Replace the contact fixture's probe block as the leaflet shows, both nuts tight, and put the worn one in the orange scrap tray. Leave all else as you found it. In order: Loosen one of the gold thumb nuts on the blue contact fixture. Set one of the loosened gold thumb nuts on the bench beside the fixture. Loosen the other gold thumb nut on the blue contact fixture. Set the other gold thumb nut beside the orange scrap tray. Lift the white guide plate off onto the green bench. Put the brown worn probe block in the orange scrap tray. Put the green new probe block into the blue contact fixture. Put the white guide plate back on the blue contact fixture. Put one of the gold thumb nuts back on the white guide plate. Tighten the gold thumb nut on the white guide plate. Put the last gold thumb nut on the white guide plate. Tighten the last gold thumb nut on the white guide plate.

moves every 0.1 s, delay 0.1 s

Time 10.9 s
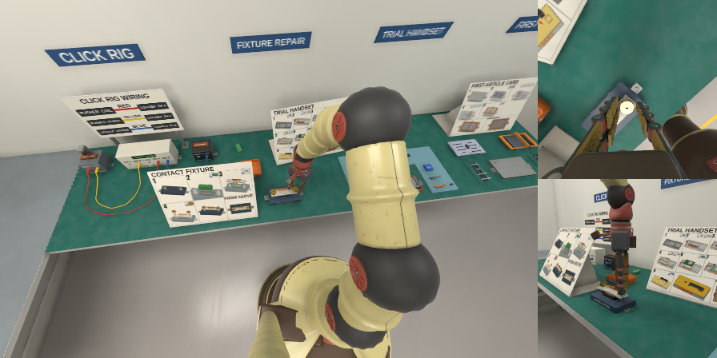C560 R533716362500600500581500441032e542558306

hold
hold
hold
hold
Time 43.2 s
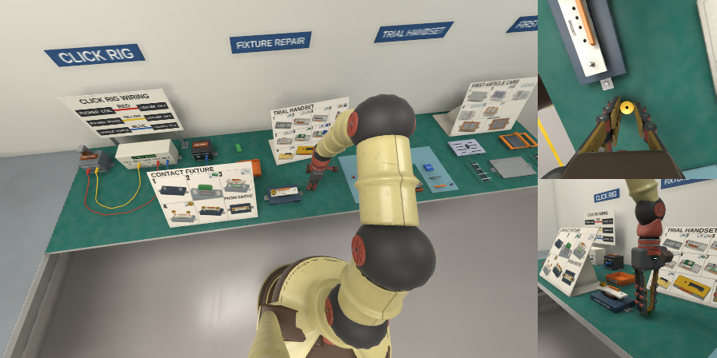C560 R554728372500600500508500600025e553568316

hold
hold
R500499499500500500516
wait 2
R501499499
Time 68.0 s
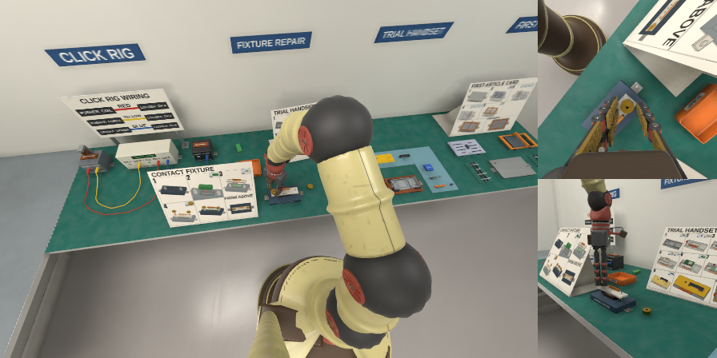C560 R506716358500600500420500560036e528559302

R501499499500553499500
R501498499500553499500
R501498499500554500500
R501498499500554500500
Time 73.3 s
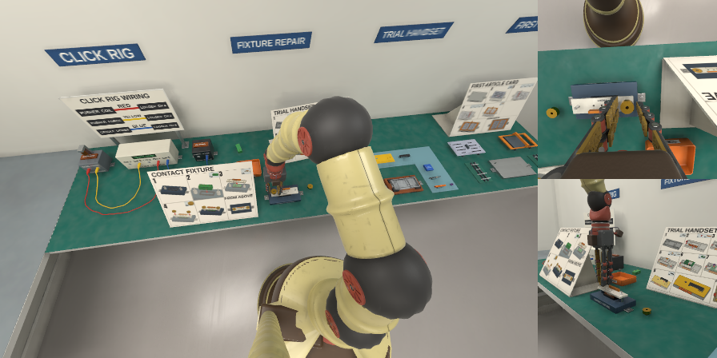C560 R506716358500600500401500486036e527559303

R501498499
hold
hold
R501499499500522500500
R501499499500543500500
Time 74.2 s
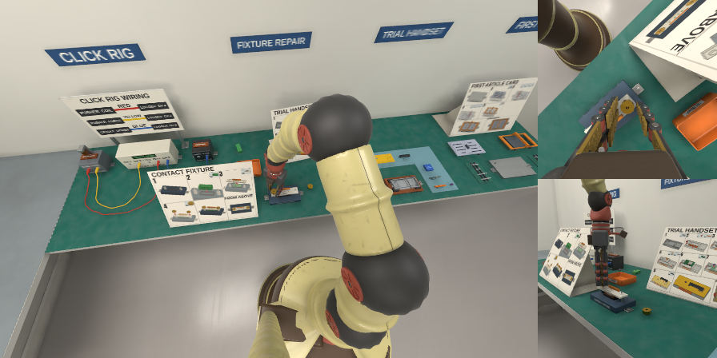C560 R506716358500600500419500559036e527559303

R501498499500553499500
R501498499500553499500
R501499499500553500500
R501499499500552500500
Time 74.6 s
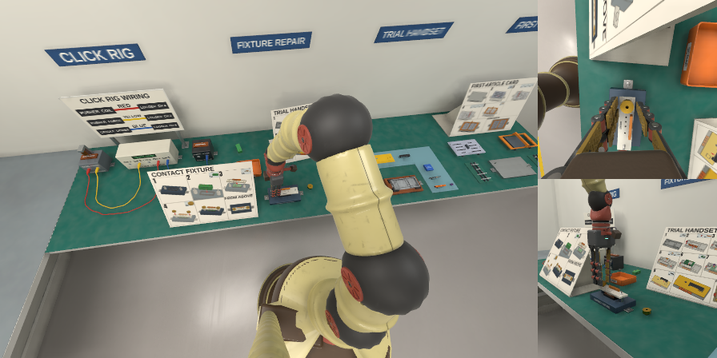C560 R506716358500600500484500599036e527559303

R501498499500552500500
R501498499500553499500
R501498498500553499500
R501498499500553500500
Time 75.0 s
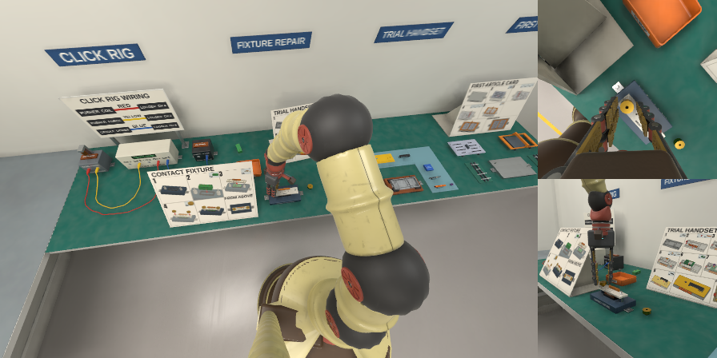C560 R507716358500600500548500588036e527559303

R501498499501553500500
R501498498500553500500
R501498498500552500500
R501498499500552500500
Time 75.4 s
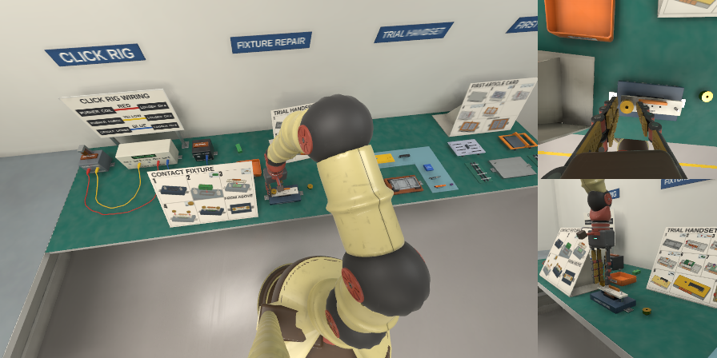C560 R507716358500600500598500520036e527558303

R501499499500553500500
R500498499500553500482
R500498498500553500500
R500498498500549500500
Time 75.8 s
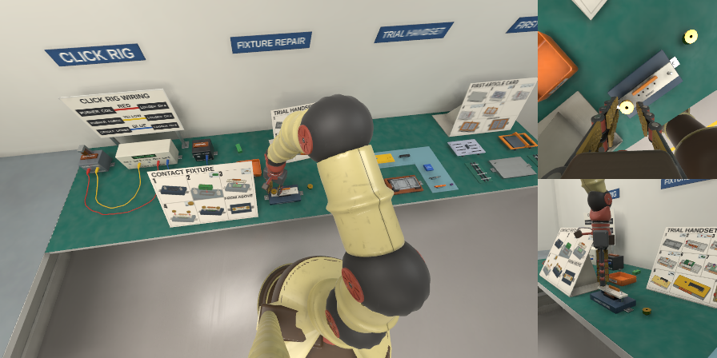C560 R507716358500600500584500446036e528559303

R501499498500531500500
R501498499500512500500
R501498499
hold
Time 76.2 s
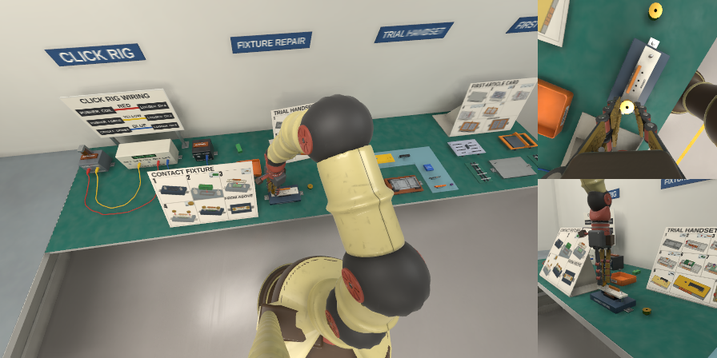C560 R507716358500600500558500419026e528558302

hold
hold
R502498499500477500500
R502498499500454500500
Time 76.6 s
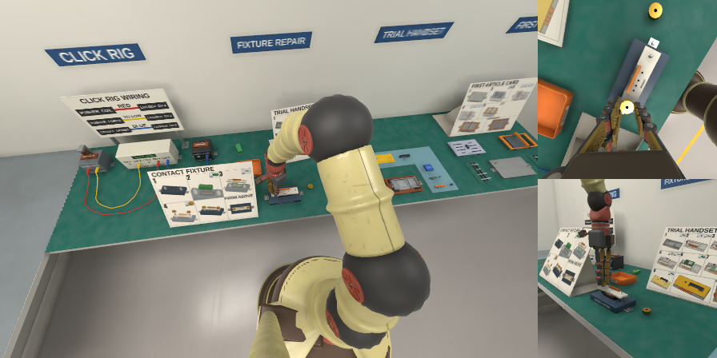C560 R506716358500600500559500419025e528558302

R502498499500443500500
R502498499500442500500
R502498499500442500500
R501498499500443500500
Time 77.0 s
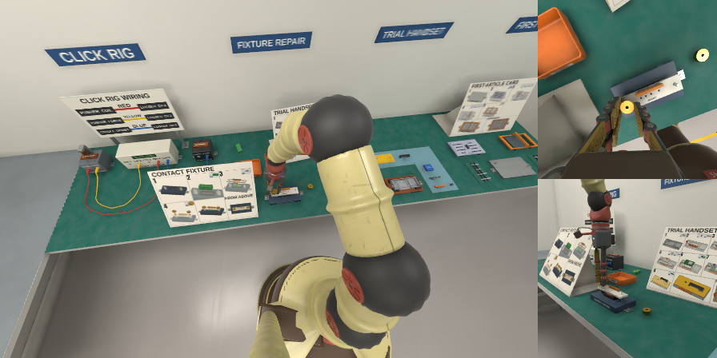C560 R507716358500600500599500488025e528559303

R501498499500443501500
R501498499500442501500
R501498500500443500500
R501498500500443500500
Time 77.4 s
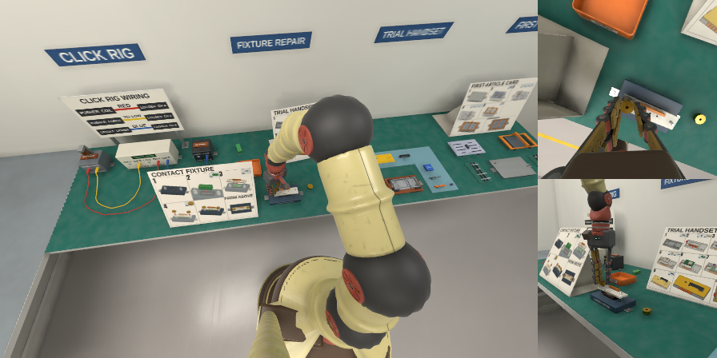C560 R507716358500600500576500565025e528559302

R501498499500443500500
R501498499500443500500
R500498499500443500500
R500498499500443501500
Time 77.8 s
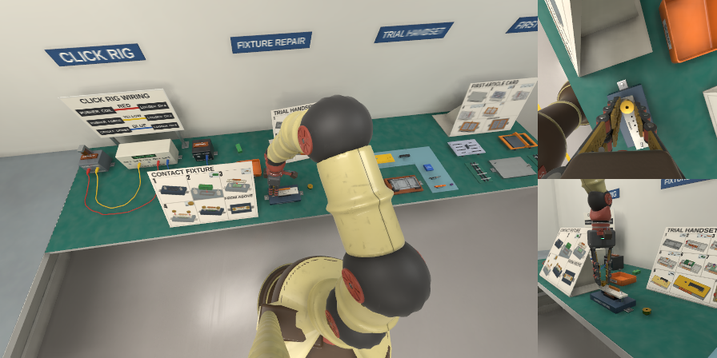C560 R507716358500600500503500600025e528559303

R500498499500444501500
R500498499500444501500
R500498499501443500500
R500498498501443500500
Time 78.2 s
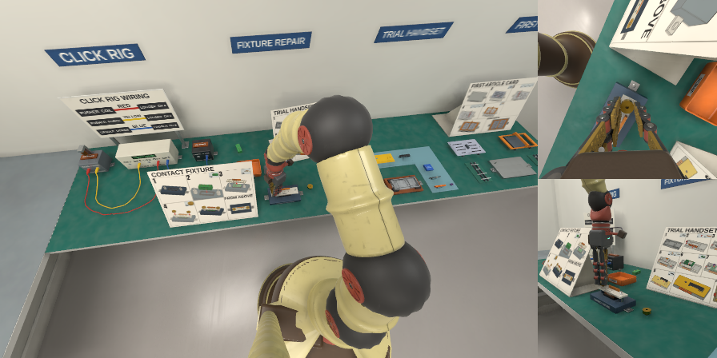C560 R506716358500600500429500571025e527559303

R500498498500443501500
R501498498500446501511
R501498498500461501500
R501498498500477500500
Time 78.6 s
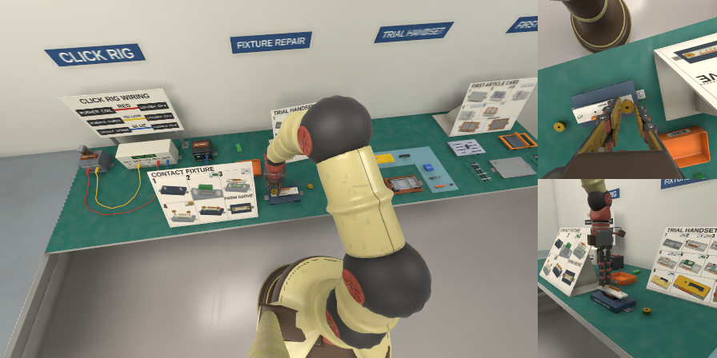C560 R506716358500600500400500507025e527559302

R501498498500490500500
hold
hold
hold
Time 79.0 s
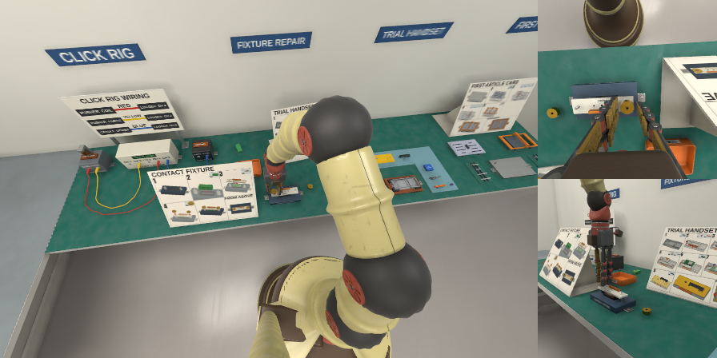C560 R506715358500600500401500486036e527559302

hold
hold
R500498499500520500500
R500499499500540500500
R501499500500549500500
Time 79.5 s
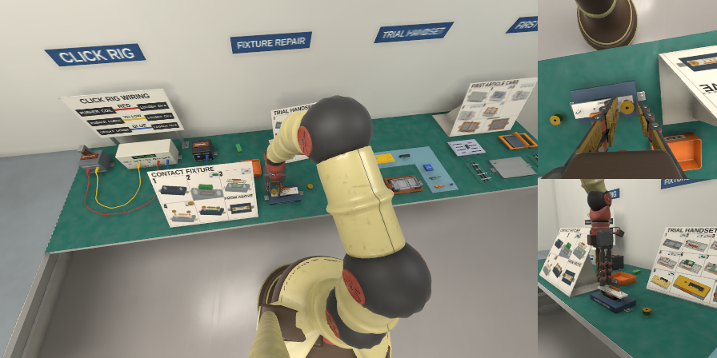C560 R506715358500600500400500505036e527559302

R501499499500549500500
R501498499500549500500
R501498499500549500500
R502498499500549500500
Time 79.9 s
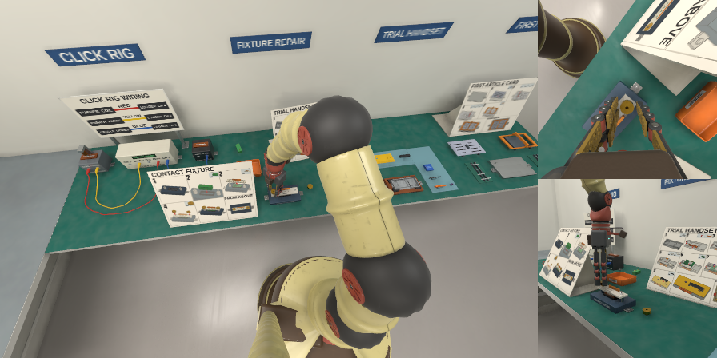C560 R506716358500600500422500562036e527559302

R501498499500549500500
R501498499500549499500
R501498499500548499482
R501499499500548500500
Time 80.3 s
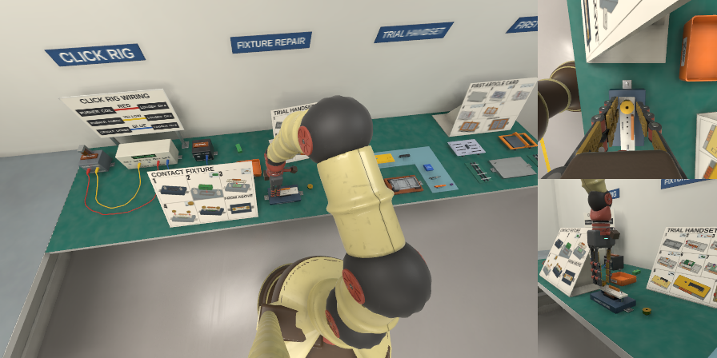C560 R506716358500600500491500600036e527559302

R501499499500546500500
R501498499500530500500
R501498499
hold
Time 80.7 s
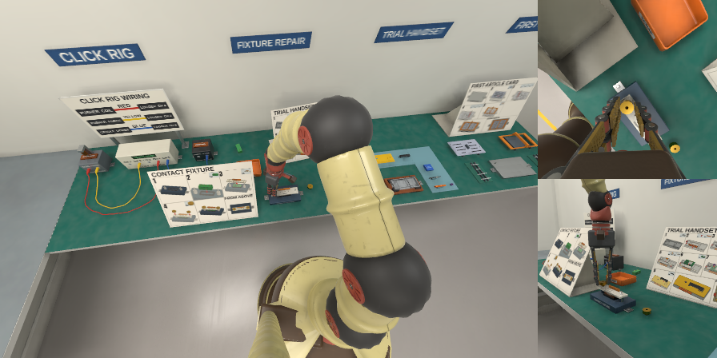C560 R506716358500600500542500591026e528559302

hold
hold
hold
R501498499500481500500
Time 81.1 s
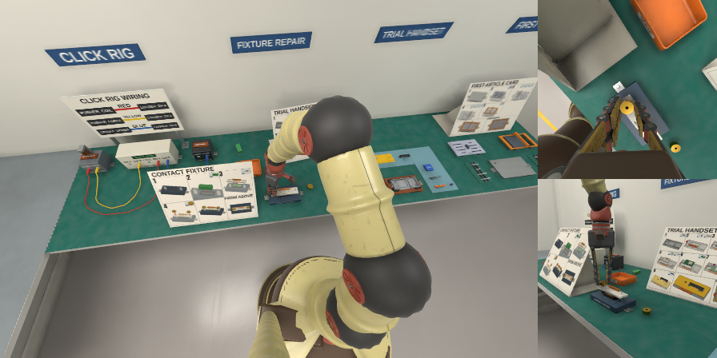C560 R506716358500600500542500591025e528559303

R501498499500462500500
R501497499500454500500
R501497499500454500500
R501497499500454500500
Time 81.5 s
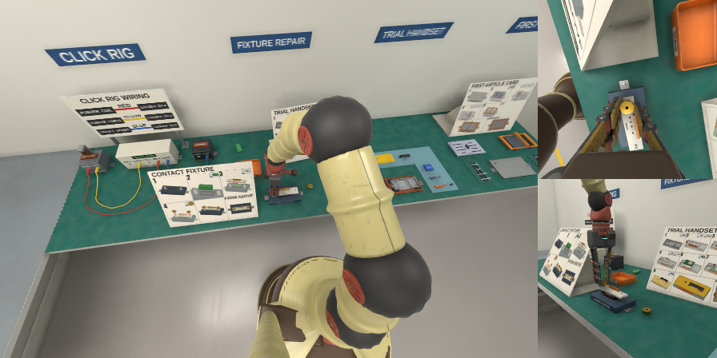C560 R507716358500600500500500600025e528559302

R501497499500453501500
R501496499500453501500
R501496499500453500500
R501496499501453500500
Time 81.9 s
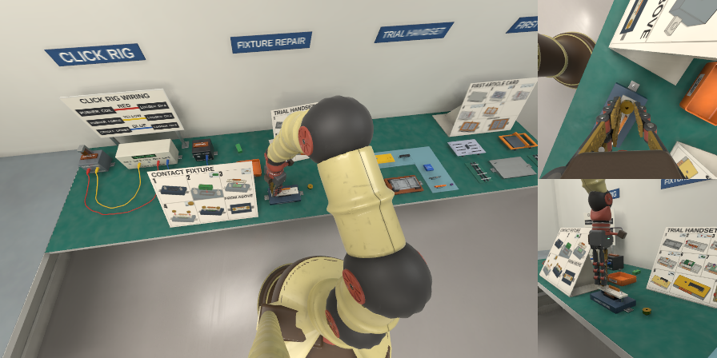C560 R506716358500600500431500572025e528559302

R501496499501457500500
R501496499500472500500
R501498499500489500500
hold
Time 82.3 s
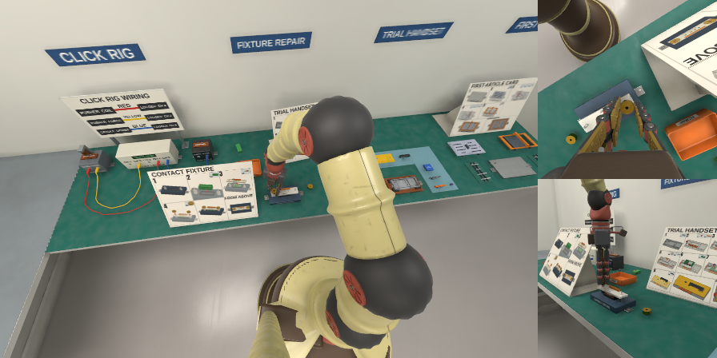C560 R506715358500600500405500530025e528559302

hold
R500492499500501500500
R500487501500502500500
R499487513500506500500
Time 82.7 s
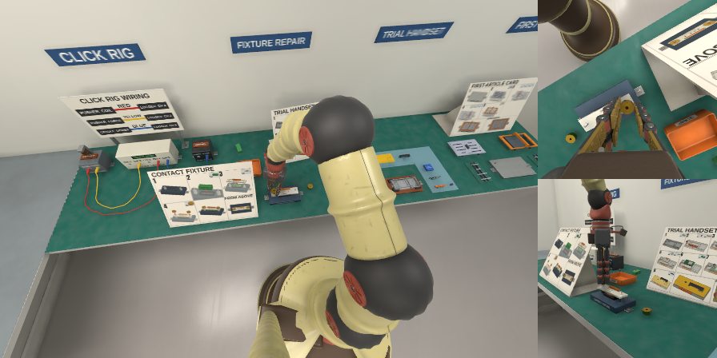C560 R506713358500600500405500530025e528558301

R497491528500511500500
R495495542500515500500
R494499549500516500500
R495509544501518500500
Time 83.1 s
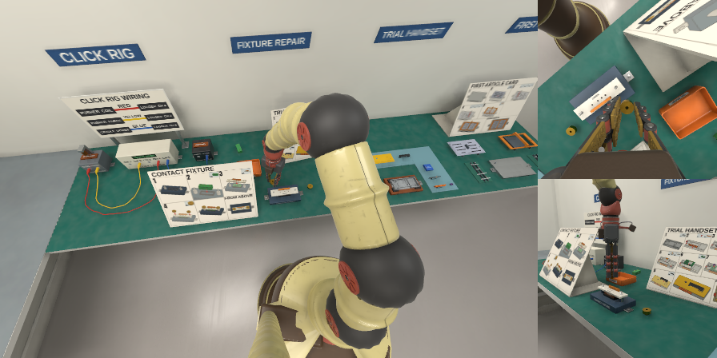C560 R504711372500600499411500546025e527560306

R496519534501518500500
R498528518502516500500
R500531507502513500500
R501526500502509500500
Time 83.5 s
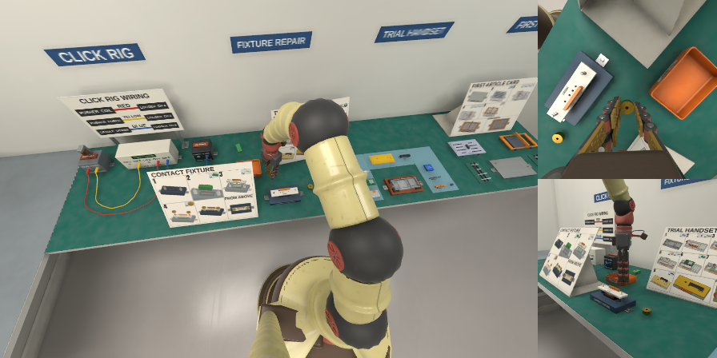C560 R503719383500600499423501564025e526571316

R501517499501505501500
R500508499
R501504498500501500500
hold
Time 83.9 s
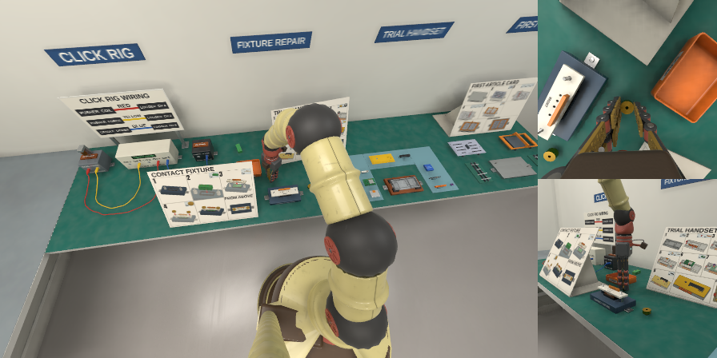C560 R503728384499600500429500571025e525576319

hold
R500498499
hold
R501498499500500500516
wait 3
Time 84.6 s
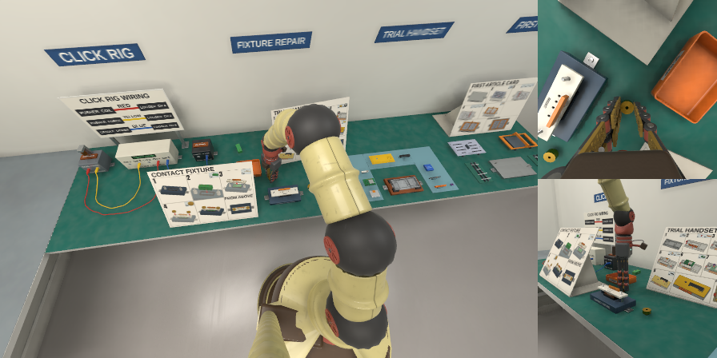C560 R503728384500600500430500571025e524577320

hold
hold
hold
hold
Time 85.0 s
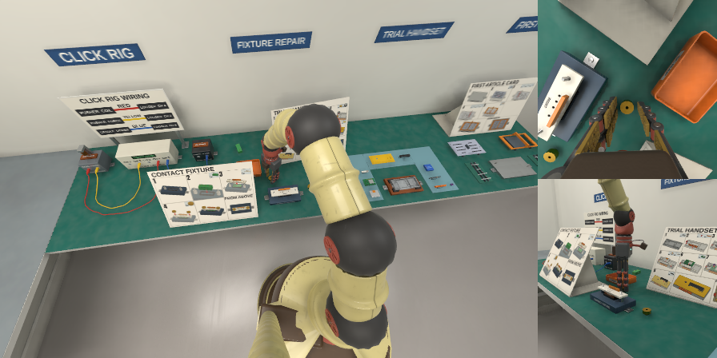C560 R503728384500600500430500571041e524577320

R500497499
R500487498500502500500
R501475498500505500503
R503464496500511500500
R507460491500515500505
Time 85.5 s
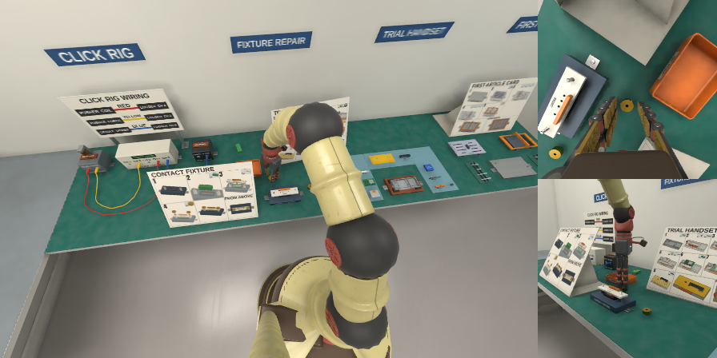C560 R503725384500600500431500572041e525574317

R512467483500517500500
R518479474500518500504
R525491466499518500500
R528497461499518500500
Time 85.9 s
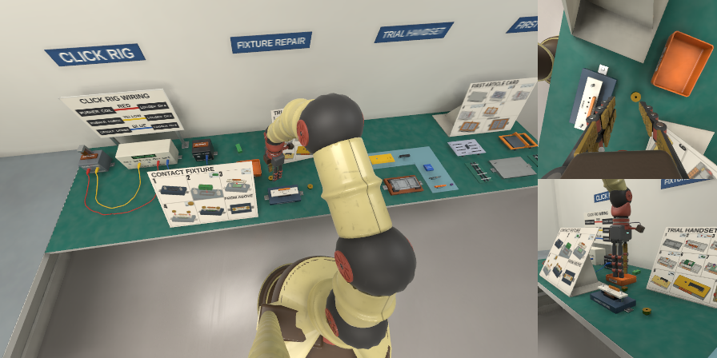C560 R506711379500600501448499586047e529563309

R528503461499518500500
R524507465500517500503
R516512477500513499500
R508516488499510499500
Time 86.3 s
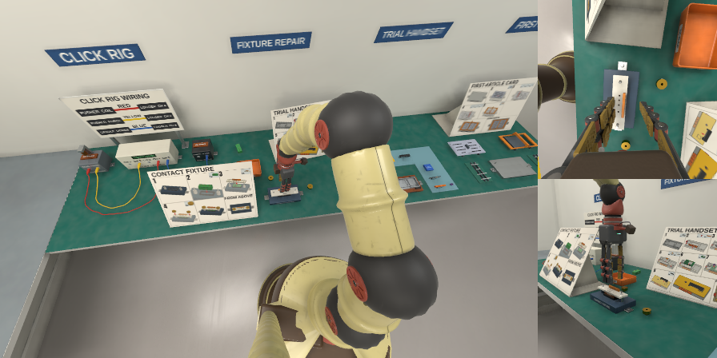C560 R518712363499600501475499597052e534557303

R503515497
R501512499500502500500
R501507498
R501503497
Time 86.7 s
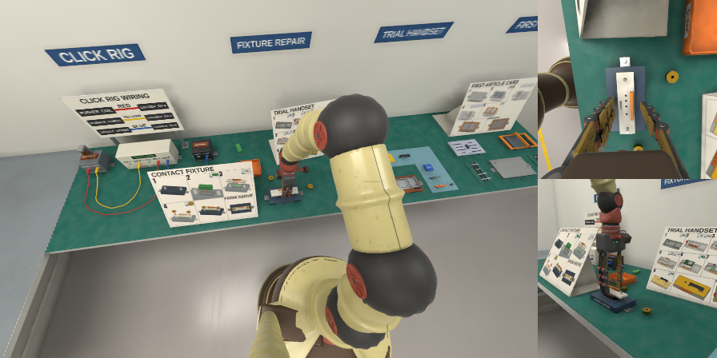C560 R520719360500600500485500599052e534560305

R501500499
hold
hold
R501498499500500500473
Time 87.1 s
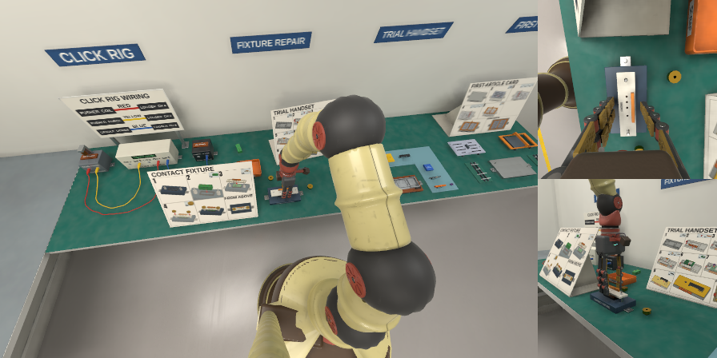C560 R520720360500600500485500599052e534561306

hold
hold
hold
hold
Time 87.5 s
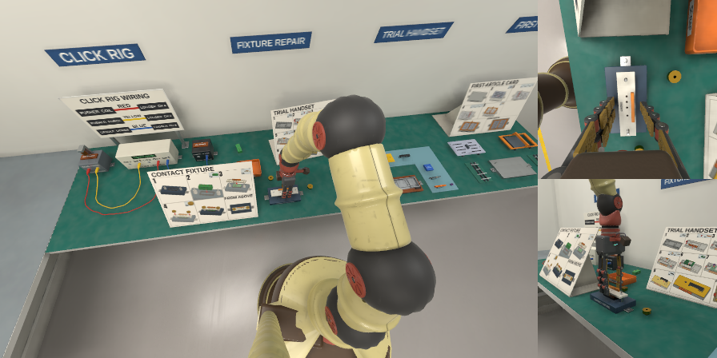C560 R520720360500600500485500599049e534561306

hold
hold
hold
hold
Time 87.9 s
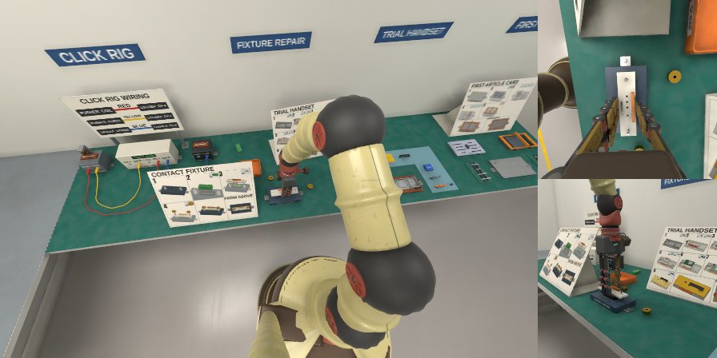C560 R520720360500600500485500599034e534561306

hold
hold
hold
R501492499
R501486498
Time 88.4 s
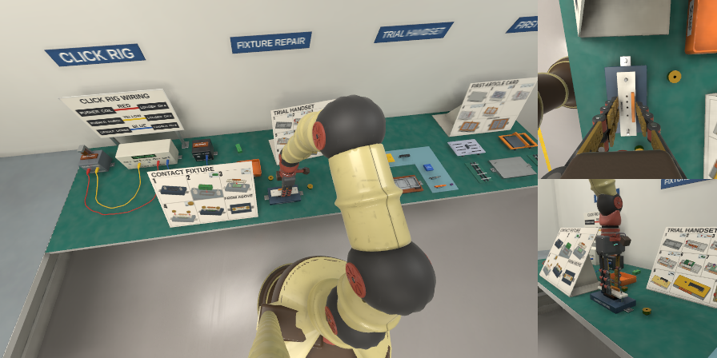C560 R520720360500600500485500599033e534561306

R501482496
R502484490
R505489474
R507496459
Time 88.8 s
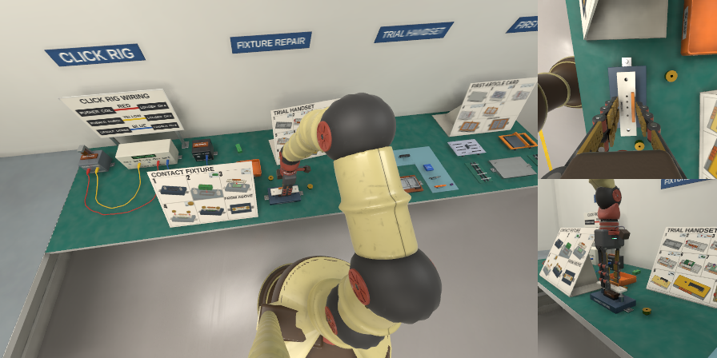C560 R520714359500600500485500599033e535557301

R508507453
R507517458
R505528473
R502531489499500500500
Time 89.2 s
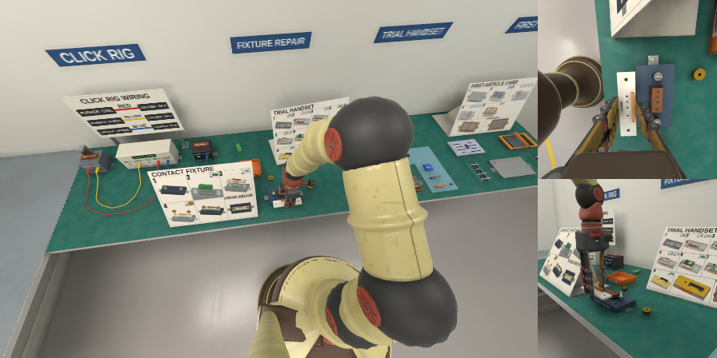C560 R523717342500600501485499599033e536554296

R501526497
R501517499
R501507498
R501502498
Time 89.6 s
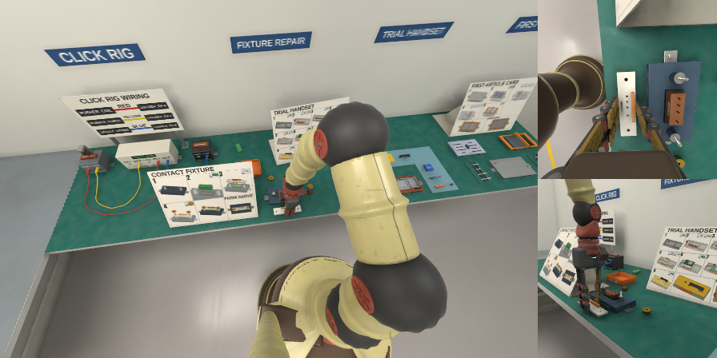C560 R524729339500600499485501599033e534561301

R501500499
hold
hold
hold
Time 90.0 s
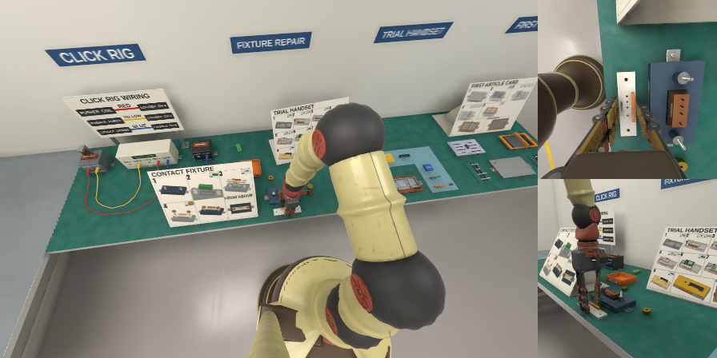C560 R524730339500600500485500599033e534562303

R500498499500500500515
hold
hold
hold
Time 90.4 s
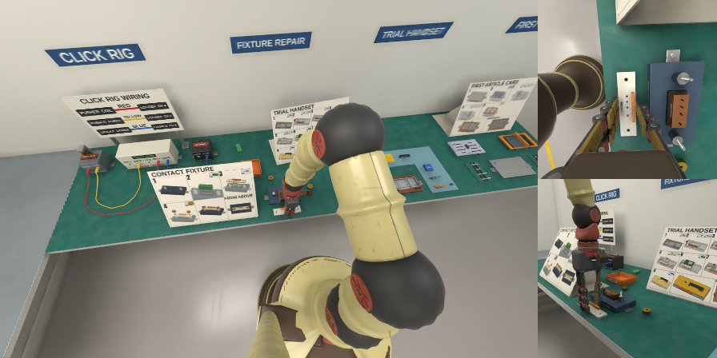C560 R523730339500600500485500599035e534562303

hold
hold
R501497499
R501488499
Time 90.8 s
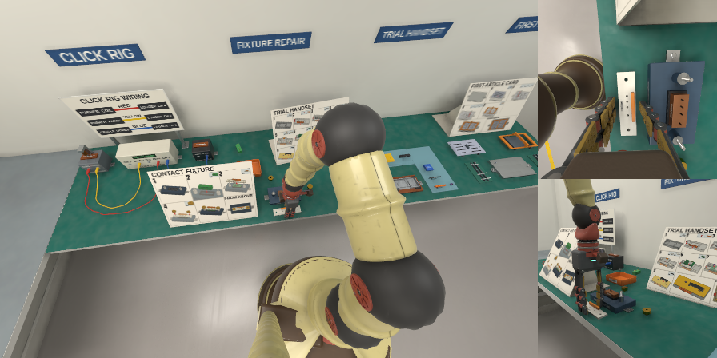C560 R523730339500600500485500599049e534562303

R501478500
R500466503
R499461509500500500496
R496468524
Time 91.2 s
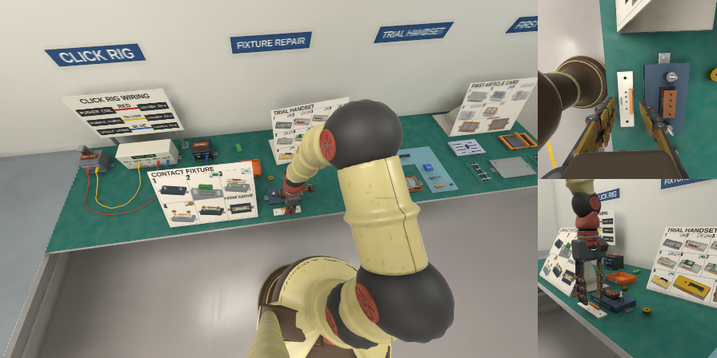C560 R523722340500600500485500599049e535557297

R494481537500500500494
R494495543
R495505539
R497514525
